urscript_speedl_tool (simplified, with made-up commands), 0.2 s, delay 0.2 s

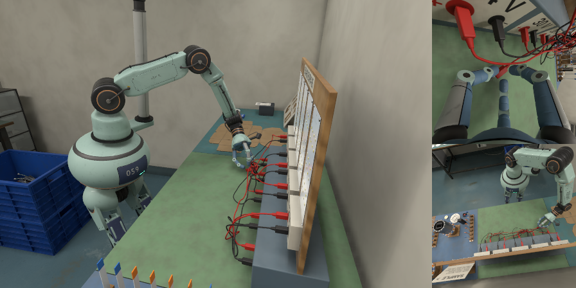R 134 522 958, 20 59 -78, -76 -41 -50, 22, tips 0 -19 146, 17 9 147, -17 9 146. Base. Camera 556, 0 40 92, 100 1 0

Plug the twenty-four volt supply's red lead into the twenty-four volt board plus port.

speedl(in_tool([-0.011, -0.009, 0.014, 0.00, 0.00, 0.00]), a=5)
rq_move(233)
set_thumb([0.000, 0.025, 0.002])
set_index([-0.023, -0.017, -0.001])
set_middle([0.021, -0.011, -0.001])
set_base([0.000, 0.000, 0.00])
